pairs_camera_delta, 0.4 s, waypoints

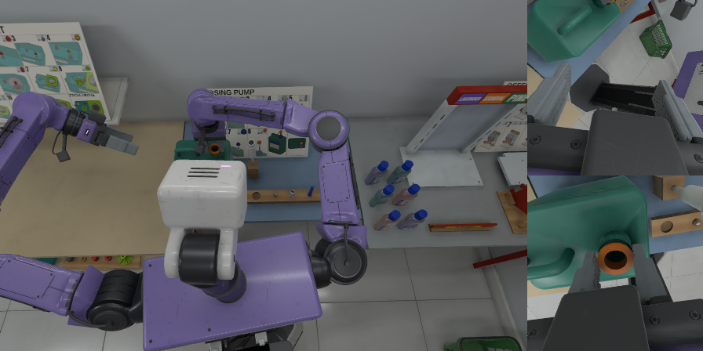R -161 -94 964, 0 44 90, 100 -3 1, 39. L -367 -88 807, 74 30 60, 49 36 -79, 94. Base. Camera 1096, 0 -44 -90

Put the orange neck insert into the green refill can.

R: position x=+0 y=+5 z=+10 rotation rx=+0.1 ry=-0.1 rz=+0.0 grip=-10 | L: position x=+0 y=+0 z=+0 | base forward=+0 left=+0 turn_left=+0.0
